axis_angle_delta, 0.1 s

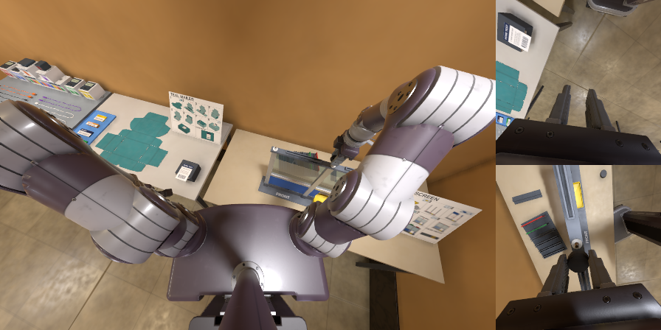R 346 -360 1247, 0 1 -100, -95 33 1, 35. L 172 383 1183, 3 22 -98, -100 -1 -4, 28. Base. Head 0 62. Camera 5 0 1831, 47 0 -88, 0 -100 0

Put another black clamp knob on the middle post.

right position: -0.4 -1.2 -0.9; rotation: -0.95 0.26 0.16 0.2; gripper: 0.0
left position: 0.0 0.0 0.0
base: 0.0 0.0 0.0
head: 0.1 -0.1
